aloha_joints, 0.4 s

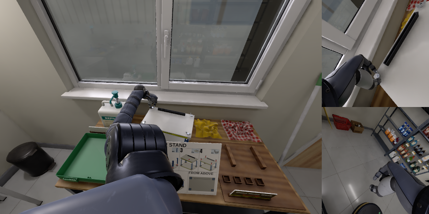R joints 88 9 -101 71 70 -110 142, 587 -105 307, 0 -1 -100, 13 -99 1, 7, tips 15 31 125, 16 62 125, 6 44 75, -9 41 66, -21 39 59. L joints -22 45 64 71 53 -66 -32, 240 792 213, -5 9 -99, -87 -49 0, 7, tips 15 -31 125, 15 -62 125, 6 -43 74, -10 -40 66, -22 -39 59. Torso joints 834. Base. Head 72 39. Camera 76 82 797, 24 74 -63, 95 -31 0
[-0.376, 0.783, 1.111, 1.243, 0.919, -1.150, -0.555, 0.07, 0.015, -0.031, 0.125, 0.015, -0.062, 0.125, 0.006, -0.043, 0.074, -0.010, -0.040, 0.066, -0.022, -0.039, 0.059, 1.539, 0.165, -1.758, 1.244, 1.220, -1.914, 2.487, 0.07, 0.015, 0.031, 0.125, 0.016, 0.062, 0.125, 0.006, 0.044, 0.075, -0.009, 0.041, 0.066, -0.021, 0.039, 0.059, 0.834, 0.000, 0.000, 0.000, 1.257, 0.681]

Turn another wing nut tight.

[-0.301, 1.000, 1.052, 0.790, 1.345, -1.392, -1.520, 0.05, 0.014, -0.032, 0.124, 0.015, -0.063, 0.125, 0.006, -0.043, 0.074, -0.010, -0.040, 0.066, -0.021, -0.039, 0.059, 1.539, 0.164, -1.758, 1.241, 1.219, -1.914, 2.485, 0.07, 0.015, 0.031, 0.124, 0.016, 0.062, 0.125, 0.006, 0.044, 0.075, -0.009, 0.041, 0.065, -0.021, 0.039, 0.059, 0.834, 0.000, 0.000, 0.000, 1.255, 0.681]
